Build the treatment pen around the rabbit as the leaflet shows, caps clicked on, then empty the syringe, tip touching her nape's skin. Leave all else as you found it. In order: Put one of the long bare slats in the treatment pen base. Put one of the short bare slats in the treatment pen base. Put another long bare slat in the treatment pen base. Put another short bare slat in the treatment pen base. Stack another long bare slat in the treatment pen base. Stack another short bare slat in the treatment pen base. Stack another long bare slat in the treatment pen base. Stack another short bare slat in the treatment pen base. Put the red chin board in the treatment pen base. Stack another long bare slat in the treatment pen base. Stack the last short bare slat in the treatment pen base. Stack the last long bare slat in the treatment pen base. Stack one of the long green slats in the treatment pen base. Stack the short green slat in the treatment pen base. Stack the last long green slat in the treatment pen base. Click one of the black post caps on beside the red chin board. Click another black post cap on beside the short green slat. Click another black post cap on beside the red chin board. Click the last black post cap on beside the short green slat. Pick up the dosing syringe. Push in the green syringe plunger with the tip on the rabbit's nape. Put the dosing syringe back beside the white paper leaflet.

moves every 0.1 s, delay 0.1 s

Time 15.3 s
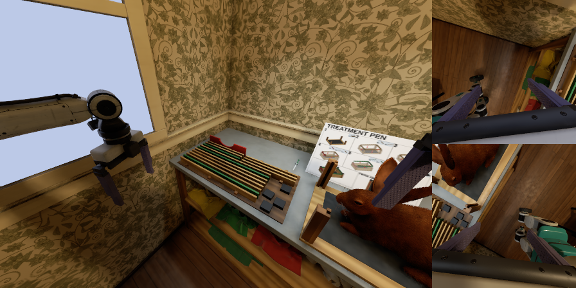C531 R568560271499600502475501403128e621505218 L433593330500600500526500597128e378528279 E514531

R500500499499500500500
R500500500
hold
hold
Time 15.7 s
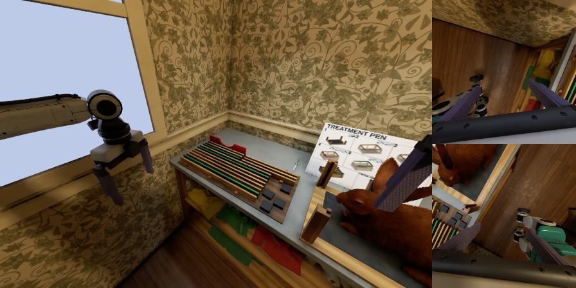C531 R568559270500600500474500403128e621505218 L433593330500600500526500597128e378528279 E514531

B505500496
B515500487
B527499476
B539499466
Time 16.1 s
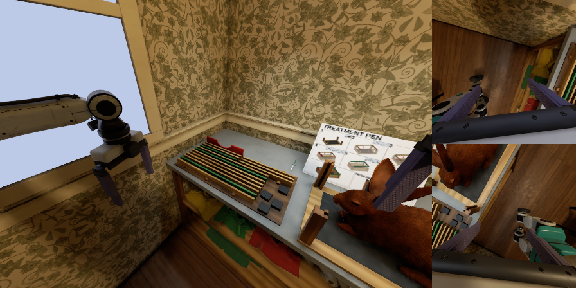C531 R568559270500600500474500403128e621505218 L433593330500600501526499597128e378528277 E514531

B548498458
B555498451
R501500500 L501500501 B560497447
B563497444
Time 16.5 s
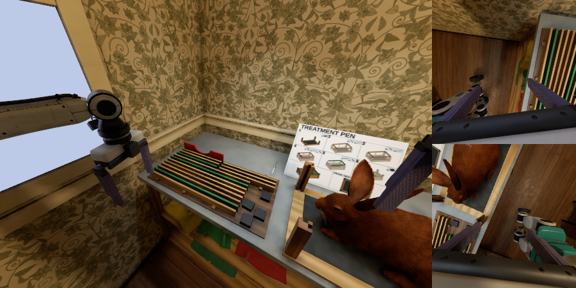C531 R568559270500600500474500403128e620505217 L433593330500600500526500597128e376528273 E514531

R501501500 B563497444
B561497447
B556497451
B548498457
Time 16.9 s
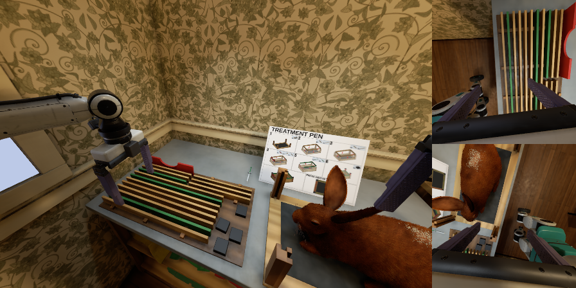C531 R568560269500600500474500403128e620505217 L433593330500600500526500597128e377528273 E514531

B539498465
B528499475
R499499499 B517500485
L498499498
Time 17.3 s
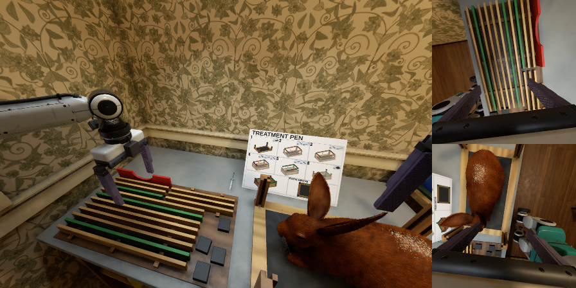C531 R568560269499600500474499403128e621505217 L433593330500600500526500597128e378528277 E514531

hold
hold
L501500500
hold
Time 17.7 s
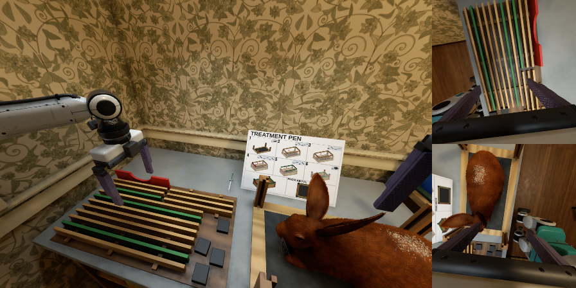C531 R568559270500600500474500403128e621505218 L433593330500600500526500597128e378528279 E514531

hold
hold
hold
E489512
E467537
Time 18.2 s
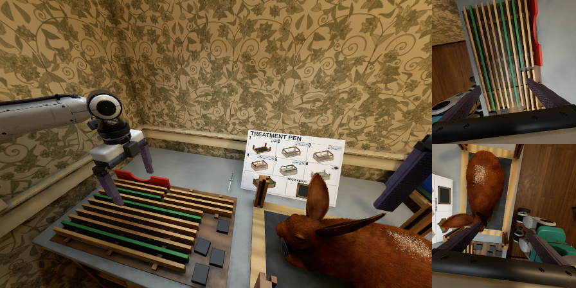C531 R568560270500600500474500403128e621505218 L433593330500600500526500597128e378528279 E514531

E443563
E433573
E445560
hold
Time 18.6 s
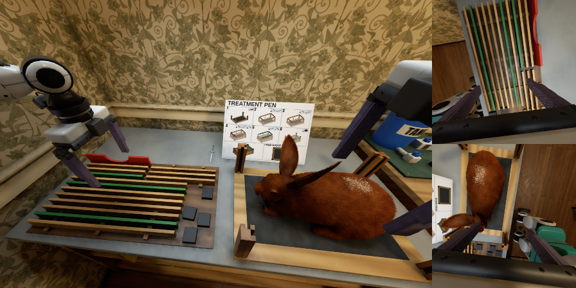C541 R560555281500600500489500401128e620500237 L418589320500600500511500599128e371524261 E506540

hold
hold
hold
hold
